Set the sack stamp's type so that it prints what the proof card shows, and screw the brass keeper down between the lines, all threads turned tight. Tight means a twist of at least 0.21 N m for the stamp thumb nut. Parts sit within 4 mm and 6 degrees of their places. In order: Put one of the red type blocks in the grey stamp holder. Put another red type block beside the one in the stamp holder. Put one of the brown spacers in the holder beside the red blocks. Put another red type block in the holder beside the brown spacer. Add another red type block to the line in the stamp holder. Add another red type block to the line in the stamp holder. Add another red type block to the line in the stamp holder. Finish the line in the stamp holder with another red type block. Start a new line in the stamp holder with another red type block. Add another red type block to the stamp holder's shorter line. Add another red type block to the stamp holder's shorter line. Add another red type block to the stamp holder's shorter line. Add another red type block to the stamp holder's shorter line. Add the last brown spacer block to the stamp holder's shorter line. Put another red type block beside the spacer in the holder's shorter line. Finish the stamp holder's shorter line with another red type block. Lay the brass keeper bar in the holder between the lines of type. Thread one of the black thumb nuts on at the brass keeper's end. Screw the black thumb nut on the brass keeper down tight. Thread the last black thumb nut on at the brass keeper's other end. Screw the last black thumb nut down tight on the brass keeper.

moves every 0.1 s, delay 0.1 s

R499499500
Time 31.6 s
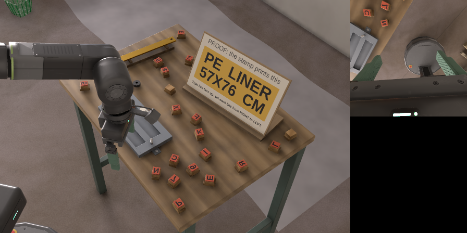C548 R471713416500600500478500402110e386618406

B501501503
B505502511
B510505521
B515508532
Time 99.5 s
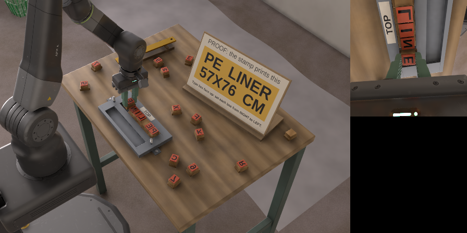C548 R464766504490599493421488440026e433626487

R500505499504501494500
R499507498507500490500
R499504499505500493500
hold
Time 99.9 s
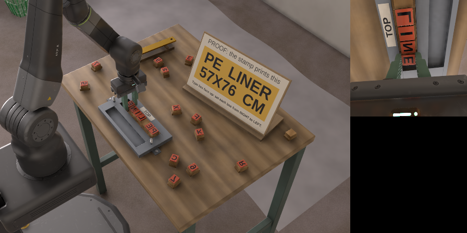C548 R464769503499600500420499440026e431625487

hold
R499500499500500500518
hold
hold
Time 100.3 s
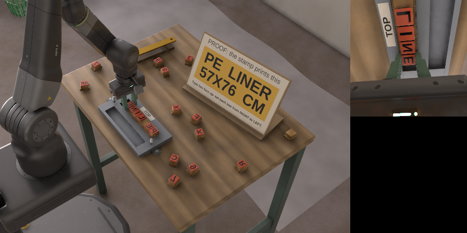C548 R464769504500600500420500440026e431625487

hold
hold
hold
R500498499
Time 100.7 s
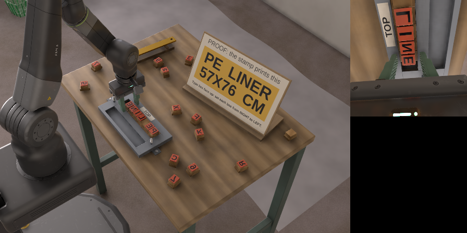C548 R464769504500600500420500440044e431625487

R501490499
R503483498
R511482491
R522484484500501500500
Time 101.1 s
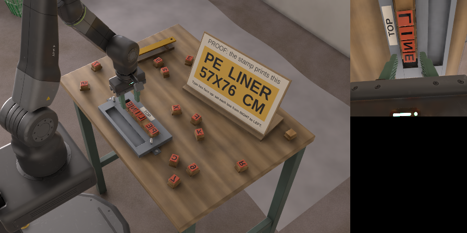C548 R466763502500600500420500440044e429622481

R535490476500502500500
R544496469500503500500
R549499466500503500500
R550500466500502500500
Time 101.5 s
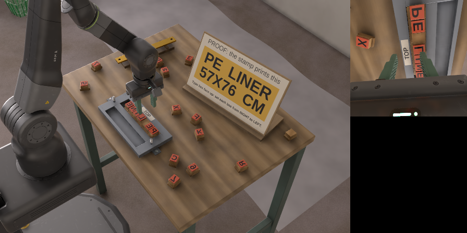C548 R485760490500600501417500444044e438623474

R550500465499502499500
R550500465499503499500
R550500465499503499500
R550500465499503499500
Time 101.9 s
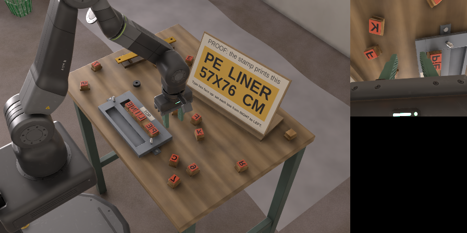C548 R507760475500600501415500447044e452628468

R549500466
R549500466500502500500
R549500466500503500500
R549500466500503499500
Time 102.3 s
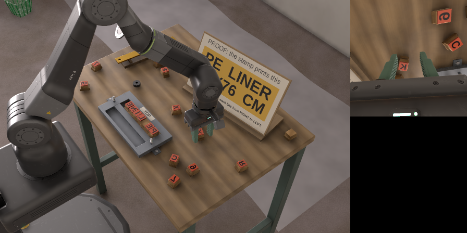C548 R530761460499600501413500450044e466635462

R547499467499503499500
R543499470
R535501475500502499500
R527503481
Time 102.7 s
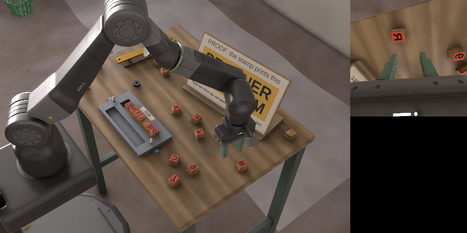C548 R549761447500600500411500454044e477644455

R517504488
R508505495
R502503498
hold
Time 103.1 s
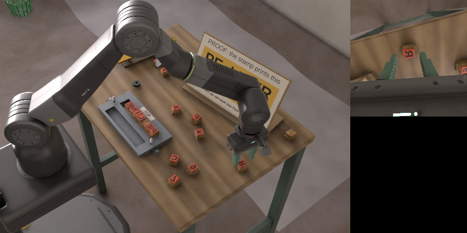C548 R555763443500600500411500454044e481648454

hold
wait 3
R498499501
hold
R498498501
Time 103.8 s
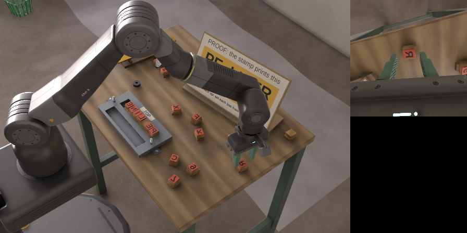C548 R554763443500600500411500454044e481648454

hold
hold
R499505500
R499511500500499500500
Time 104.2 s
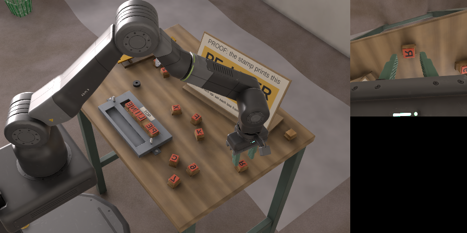C548 R554763444500600500411500454044e481648454

R498514500
R498513500
R499510500
R499506500
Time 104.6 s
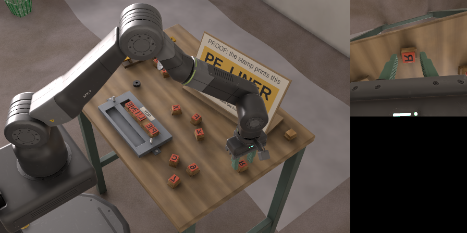C548 R554769444500600500412500453044e484651454

hold
hold
R499499500500500500469
hold
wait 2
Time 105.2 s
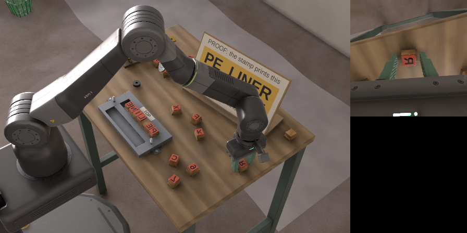C548 R554770443500600500412500453044e484652454

hold
hold
hold
hold
R498488500
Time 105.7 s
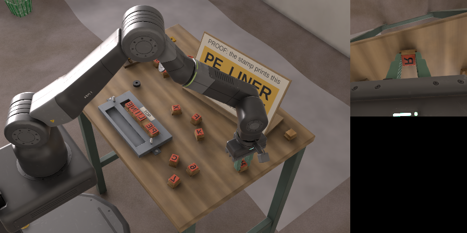C548 R554770443500600500412500453026e484652454

R498478501500499500500
R494472504500495500500
R489472508499490500500
R479479515499480501500
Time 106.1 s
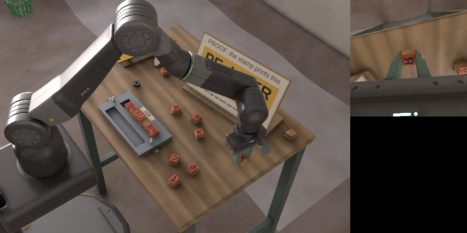C548 R552760445500600500416500446026e478645455

R469488522500470501500
R461495528500462501500
R455498531500456502500
R453499533500454503500
